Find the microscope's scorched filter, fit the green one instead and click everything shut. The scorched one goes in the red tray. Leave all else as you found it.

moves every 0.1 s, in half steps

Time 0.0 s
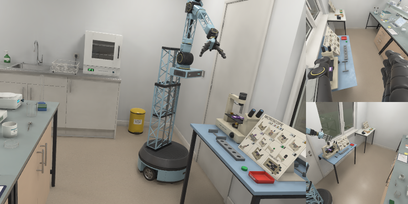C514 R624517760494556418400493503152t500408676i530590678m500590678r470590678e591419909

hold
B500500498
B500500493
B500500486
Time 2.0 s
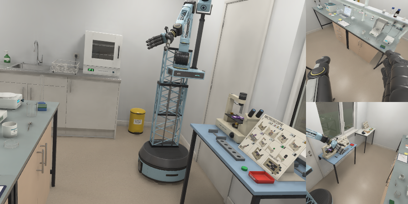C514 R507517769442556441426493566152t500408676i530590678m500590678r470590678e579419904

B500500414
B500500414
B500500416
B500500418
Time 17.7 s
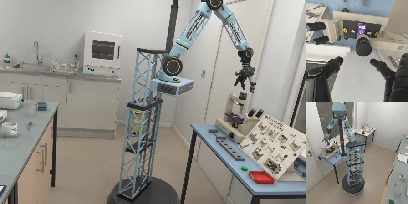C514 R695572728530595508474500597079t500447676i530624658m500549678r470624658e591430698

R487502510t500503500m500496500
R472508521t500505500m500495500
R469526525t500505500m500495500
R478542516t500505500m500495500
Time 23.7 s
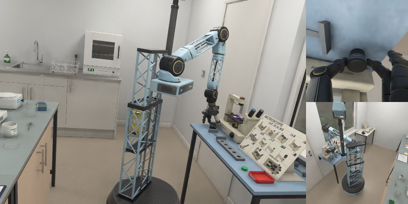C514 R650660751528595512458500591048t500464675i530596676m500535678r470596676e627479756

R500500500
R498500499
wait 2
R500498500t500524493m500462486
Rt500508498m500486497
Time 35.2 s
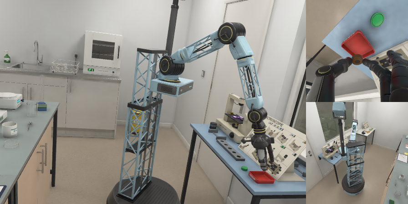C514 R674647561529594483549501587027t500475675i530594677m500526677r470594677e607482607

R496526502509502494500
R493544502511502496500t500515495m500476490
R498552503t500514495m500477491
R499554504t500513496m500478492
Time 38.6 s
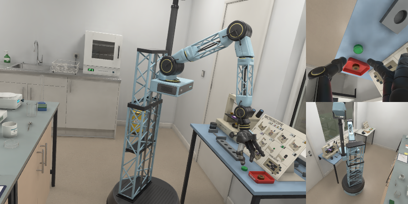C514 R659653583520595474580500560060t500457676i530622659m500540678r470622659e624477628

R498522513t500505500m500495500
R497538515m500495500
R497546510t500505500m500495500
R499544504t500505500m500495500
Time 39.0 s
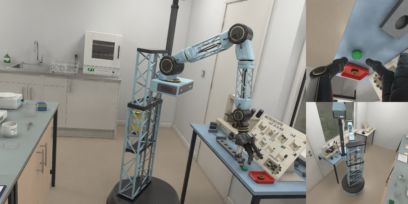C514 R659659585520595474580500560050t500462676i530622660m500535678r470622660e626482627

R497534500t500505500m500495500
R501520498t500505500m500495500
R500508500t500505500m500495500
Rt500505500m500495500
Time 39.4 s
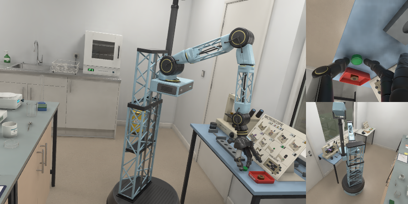C514 R659664585519595474580500560039t500467676i530622660m500529678r470622660e628486625

Rt500505500m500495500
Rt500505500m500495500
Rt500505500m500495500
Rt500505499m500492498
Rt500517494i500499500m500474489r500499500
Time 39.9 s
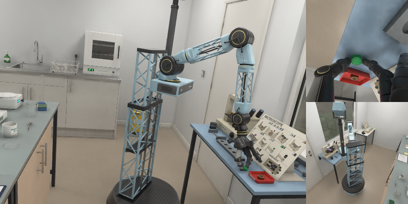C514 R659664585519594474580500560030t500471676i530622660m500525678r470622660e628486625

Rt500528488i500496503m500459479r500496503
Rt500531485i500493505m500456475r500493505
Rt500530487i500494504m500458478r500494504
R500498500t500523491i500494504m500465483r500494504
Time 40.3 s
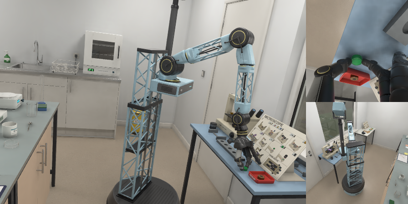C514 R659664585519595474580500560027t500473675i530609669m500523677r470609669e628486625

R500482500t500517494i500496503m500472488r500496503
R500466500t500515495i500499500m500475490
R499446504498496499500t500515496i500502499m500476491r500502498
R499436514500490500500t500514496m500478492r500503498
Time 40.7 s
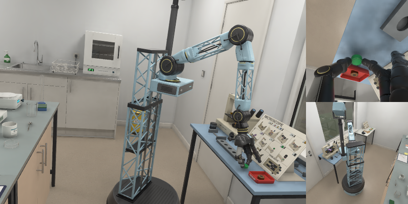C514 R659658586520594474579500561027t500473675i530605672m500523678r470604673e626481627

R501424536500484500500i500499501r500501499
R503420560500480500500t500517495i500500499m500476491r500498501
R504422582500478500500t500516495i500501499m500477491
R505428591500478500500t500518494i500503498m500473489r500497501
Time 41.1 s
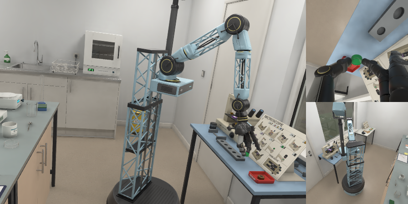C514 R659643596524594476571500571028t500473676i530603674m500523678r470604673e620467635

R504432592502480501500t500521492m500469486r500497501
R504432592502480501500t500524490m500464483r500497501
R505430594502480501500t500527489m500460480r500495502
R505430594500480500500t500529487m500456476r500495502
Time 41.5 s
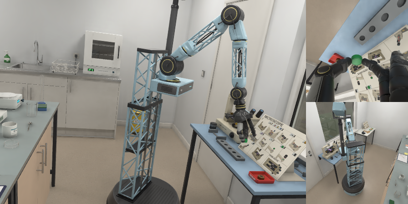C514 R661629615527594480560500580027t500473675i530605672m500523678r470599674e614453649

R505432591500480500500t500531487m500454475r500495502
R505432591500478500500
R505432591502478501500
R505432594502478501500
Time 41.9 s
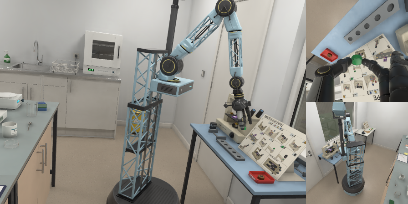C514 R662615633529594484548500588026t500474675i530605672m500523678r470595676e606442664

R505432594502480501500
R507434595500478500500
R508434593500478500500
R510436594502476501500
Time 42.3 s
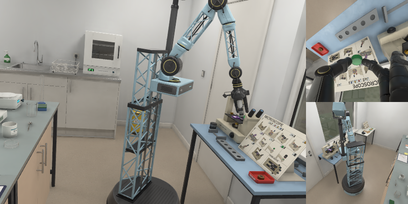C514 R664602652532594488534500594026t500474675i530605672m500523678r470595676e594432678

R511438596502474501500
R513440597502474501500e443474547
R516444599500474500500e448478544
R518446603500474500500e452482534
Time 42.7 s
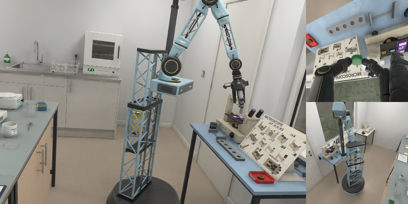C514 R667590672533594494517500599026t500474675i530605672m500523678r470595676e583427688

R521450600500476500500t500528488m500457477e460486530
R524452602502482501500m500456477
R529460606502484501500t500530487m500454475
R533466607502484501500t500525490i500501499m500460480r500498501
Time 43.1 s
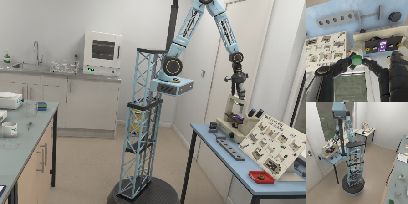C514 R672580693533594499503501600026t500474675i530605672m500523678r470595676e576424695

R537480605500482500500t500520493m500468486r500496502
R543488604501480498500t500514495i500501500m500476490r500496502
R549498606501480498500t500513496i500503498m500477492r500499501
R550500604503480500500t500515495i500504497m500475490r500501499
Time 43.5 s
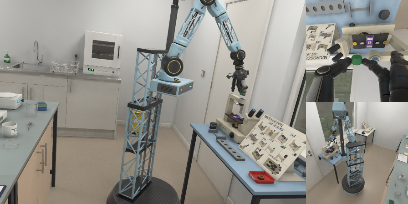C514 R680577713533594503490501599027t500473675i530604673m500524678r470591678e581426700

R548506600502478501500t500519493i500501499m500471487r500502499
R545510590500478500500t500516495i500498501m500475490e547522527
R531522565501484498500t500519493i500496502m500471487e542520524
R515530536501490498500t500516495i500496502m500475490e535518516
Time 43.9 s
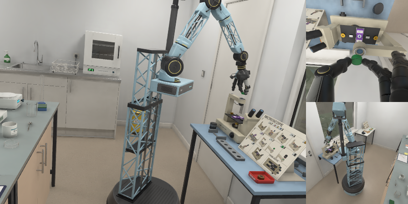C514 R690579731532595507476501597027t500473675i530604673m500523678r470593677e590430705

R504524511i500496502
Ri500497502r500501500
Rt500514495i500497501m500478491
hold
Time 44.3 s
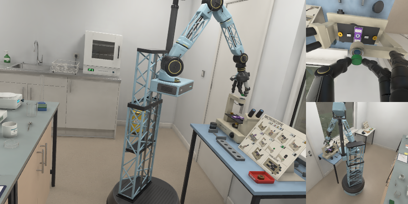C514 R690582733532594508475500597028t500473675i530599675m500523678r470594677e593432706

hold
Ri500497501
hold
R498500499
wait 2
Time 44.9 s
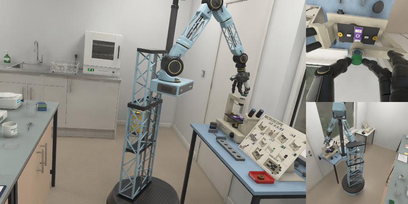C514 R690582733532594508475500597028t500473675i530595676m500524678r470594677e593432706

hold
R498514499
R497528500500498500500
R497534500
R500526500
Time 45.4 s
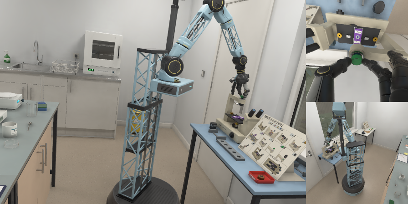C514 R690587733532594508474500597028t500473675i530595676m500524678r470594677e596433706

R498514499
hold
Rt500518494m500473490r500500499
Rt500521492m500469487
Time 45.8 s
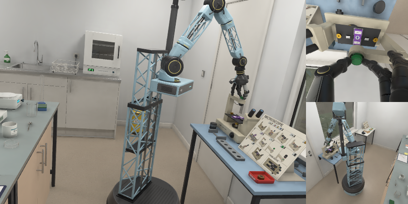C514 R690588733532594509474500597027t500472675i530595676m500523677r470594677e597434706

Rt500524491m500465484
Rt500512496m500481493r500501500
R500506497t500499500m500500501r500500501
Rm500501500
R500506500t500499500
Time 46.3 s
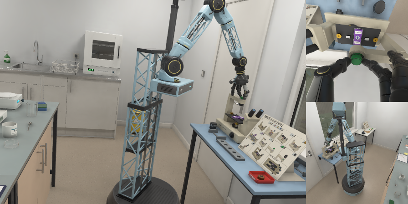C514 R690588733532594509474500597030t500470676i530595676m500524677r470594677e597434706

Rm500501500
Rt500499500m500502501
R498500499t500496500i500502499m500507501r500502499
R498492499t500491500i500515492m500513502r500515492
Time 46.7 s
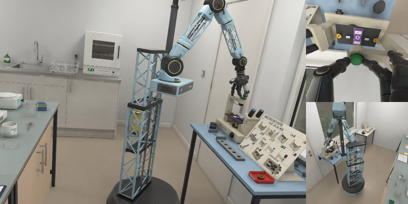C514 R690588733532594509474500597033t500469676i530595676m500525677r470594677e597434706

R500480500t500488500i500520489m500519502r500521488
R502464501t500488500i500519488r500521486
R500466500t500489500i500514490m500510500r500514490
R498480499t500489500i500510492m500509500r500510492
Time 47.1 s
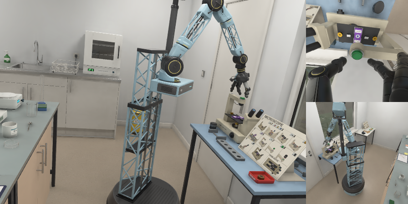C514 R690583733532594508474500597064t500456676i530618663m500543679r470617663e593432705

Rr500507495
Ri500503497
Rr500502498
R496500499i500502498
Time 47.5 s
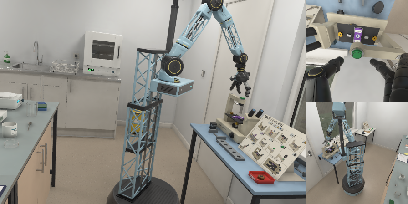C514 R690582733532594508474500597077t500449676i530622659m500549679r470623658e593431705

R480496500i500504496r500502498
R460494500500498500500r500504497
R433500503500496500500
R415514507500494500500r500502498
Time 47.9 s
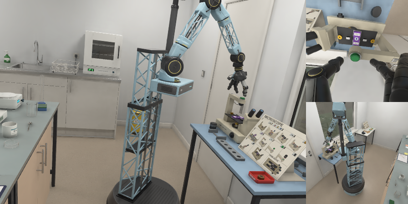C514 R683582733532594509473500596078t500448676i530622659m500549679r470624657e588429705

R409542515500492503500
R416564523500492503500
R429584525500492503500
R443592527500492500500
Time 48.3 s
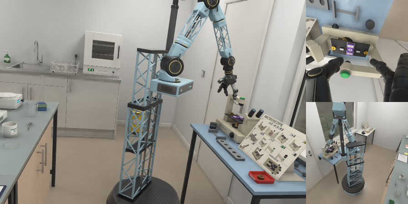C514 R666593737531595510468500595078t500448676i530622659m500549679r470625656e588430708

R454598528500492500500
R460600530500494500500
R464602528499494502500
R466602529500494500500e572564571
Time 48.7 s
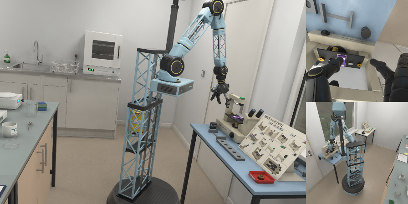C514 R658613743530595511464500593078t500448676i530622659m500549679r470625656e600439723

R466602529502494501500e574572567
R468604526502494501500e572578568
R471600526500494500500e566582569
R473594523500494500500e559582561
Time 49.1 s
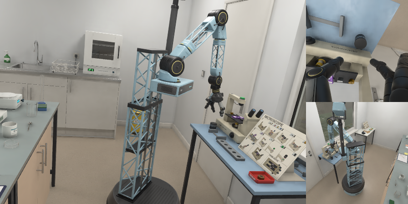C514 R652634749529595513460500592078t500448676i530622659m500549679r470625657e615454736

R484576515e548570546
R492558504
R497530500
R498510499
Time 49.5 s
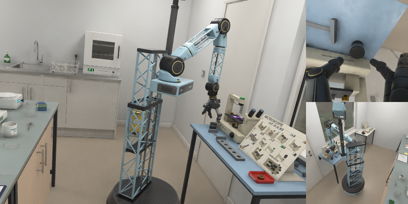C514 R650647751528595513458500591078t500448676i530622659m500549679r470625657e623465743

hold
hold
hold
R500514500500498500500t500504500i500503497m500497500
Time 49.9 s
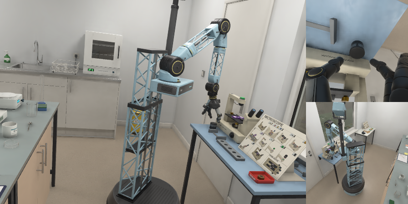C514 R650647751528595513458500591078t500448676i530622659m500549679r470625657e623465743

R500528500t500505500m500495500
R500542500t500505500
R500544500t500505500i500503497m500495500
R500542500t500505500m500495500
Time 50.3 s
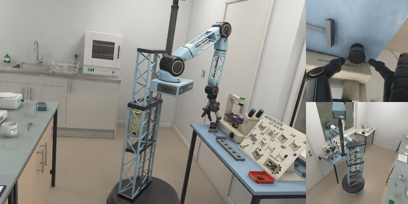C514 R650654751528595513458500591068t500453676i530621660m500544679r470625657e627472746

R498536499t500505500m500495500
R500528500t500505500m500494500
R500520500t500505500m500494500
R500510500t500505500m500494500
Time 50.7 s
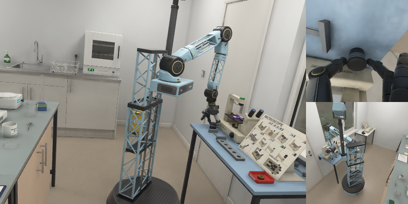C514 R650660751528595513458500591056t500459676i530621661m500538679r470625657e631479748

Rt500505500m500494499
Rt500501500m500498499
Rt500512497i500502498m500481494r500496503
Rt500524493i500499501m500463487r500493506
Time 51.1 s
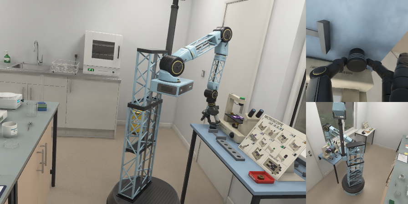C514 R650660751528595513458500591051t500461676i530620661m500535678r470624657e631479748

Rt500533488i500495504m500452478r500493506
Ri500493505m500453479r500492506
Rt500533489i500493505m500452479r500492506
Ri500492505r500492506
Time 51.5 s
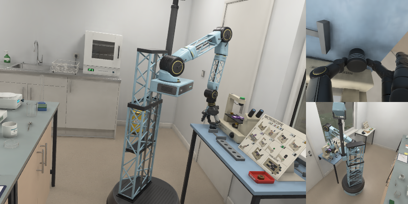C514 R650660751528595513458500591048t500463675i530613667m500534677r470614665e631479748

R500490500i500492505r500492505
R500470500i500492505r500492505
R501446498i500492504r500492505
R502426497500502500500i500494503r500492505
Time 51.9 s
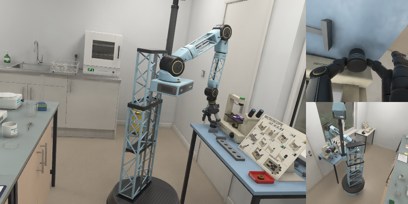C514 R650655751528595513458500591048t500463675i530603673m500534677r470605672e628474747

R505408496500504500500i500495502r500493504
R511394496500504500500i500495502r500496502
R516386492500506500500
R520384490
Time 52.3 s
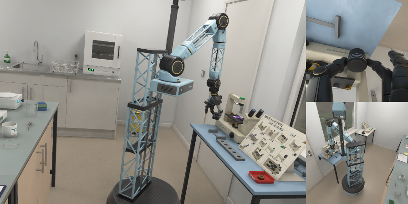C514 R652635750529595513460500592048t500463675i530597675m500534677r470598675e615455738

R520384490500506500500i500498501r500499500
R522384491498506499500
R522384491497506500500r500498501
R523384492499506502500
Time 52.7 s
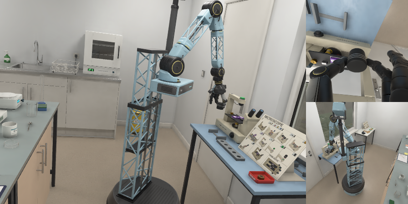C514 R656612748530595511463500593048t500463675i530595676m500534677r470597675e597438726

R528386489500506500500
R533386485500506500500
R540390483500508500500e430462450
R553396479500508500500
